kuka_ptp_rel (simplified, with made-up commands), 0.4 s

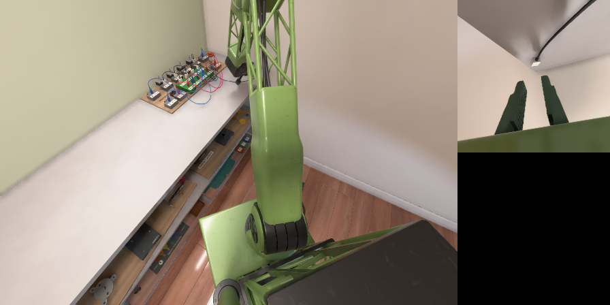R joints 11 41 113 -115 41 -29, 882 -311 61, 45 -69 -57, 84 55 -1, 27. Torso joints 543. Base. Head -20 55. Camera 8 171 632, 53 -19 -82, -34 -94 0

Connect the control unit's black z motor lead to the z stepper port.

PTP_REL {A1 0.29, A2 1.47, A3 2.30, A4 -10.04, A5 4.01, A6 7.89}
